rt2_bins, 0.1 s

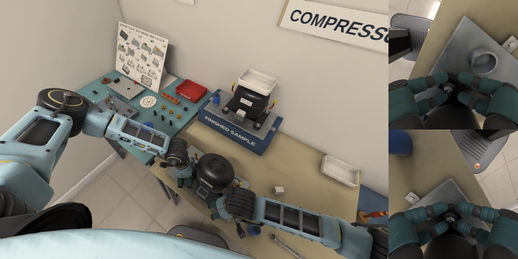R 268 -67 829, 13 8 -99, -51 86 0, 15, tips 19 -15 109, 19 15 109, -19 15 109, -19 -16 110. L 355 94 829, 2 -15 -99, 99 15 -1, 14, tips 19 15 109, 19 -15 109, -19 -17 110, -19 15 109. Base. Camera 127 14 1492, 58 14 -81, 22 -97 0

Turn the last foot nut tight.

0 132 121 128 128 128 128 221 128 128 128 128 128 128 128 128 128 128 128 128 120 127 128 128 128 128 223 128 128 128 128 128 128 128 128 128 128 128 128 128 128 128
